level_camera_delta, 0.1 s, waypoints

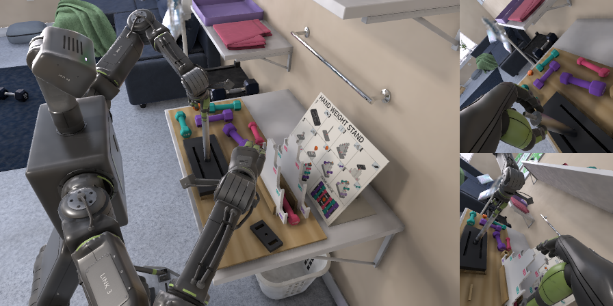R 28 596 608, 10 88 46, 17 -47 87, 96, tips 15 -12 123, 21 106 124, 4 106 125, -13 107 122, -28 104 102. L -94 691 996, 0 100 0, 3 0 -100, 19, tips 15 -30 124, 24 -64 125, 6 -64 125, -10 -40 60, -21 -40 54. Base. Camera 953, 0 66 75, 100 1 0

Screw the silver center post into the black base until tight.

R499500500t500500500r500500500 L501500501500549500486t501489497i499506499m500505498r500499497l500499498 B500500500
